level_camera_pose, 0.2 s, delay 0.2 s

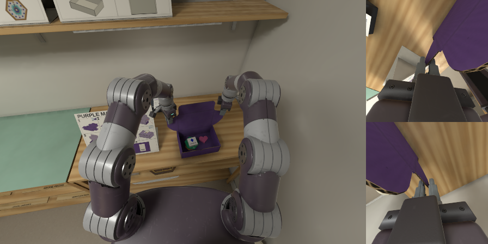R 233 625 560, 1 100 9, 19 -9 98, 14. L -78 628 497, 1 100 4, 55 3 -83, 13. Base. Head 0 52. Camera 823, 0 79 61, 100 0 0
R558656390501600509519491598014 L480657374501600504555503417013 B500500500 E500500

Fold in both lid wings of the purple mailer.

R559657387501600508535492593013 L481658371502600506568503427013
